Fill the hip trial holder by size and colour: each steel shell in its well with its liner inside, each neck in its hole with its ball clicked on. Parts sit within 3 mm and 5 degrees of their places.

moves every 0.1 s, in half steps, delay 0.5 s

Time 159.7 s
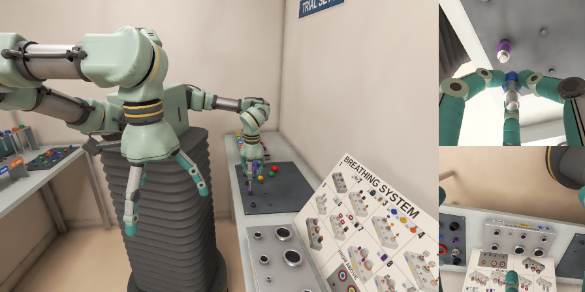C523 R468561342500600500531500595142t500418647i571541647m429541647e398501347 L526618458501600500597499524017t500516646i514492646m486492646e541567526

L506498632501478502500
L505498630500478500500
L505498630500480500500
L505498630500480500500
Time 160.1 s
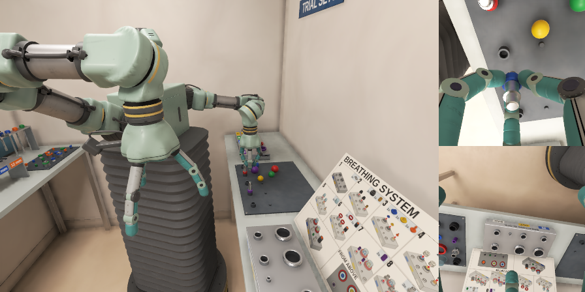C523 R468561342500600500531500595142t500418647i571541647m429541647e397501347 L527618481500600499593500537017t500516646i514492646m486492646e538567550

L505498630502480499500
L505498630502480499500
L505498630503480501500
L507498629501478502500
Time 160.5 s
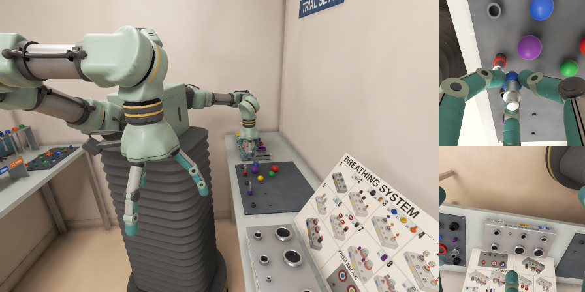C523 R468561342500600500531500595142t500418647i571541647m429541647e398501347 L528618505500600499587500550017t500517646i514492646m486492646e527565575

L507498629500478500500
L507498629500478500500
L505496630502480499500
L505496630502480499500
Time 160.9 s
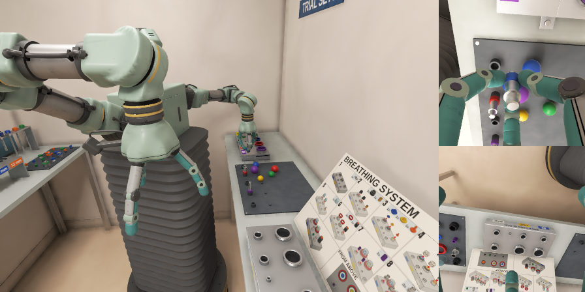C523 R468561342500600500531500595142t500418647i571541647m429541647e398501347 L529618528500600500580500560017t500517646i514492646m486492646e509560596

L505500630502480499500
L506504628500478500500
L505516620500478500500
L505526609500480500500
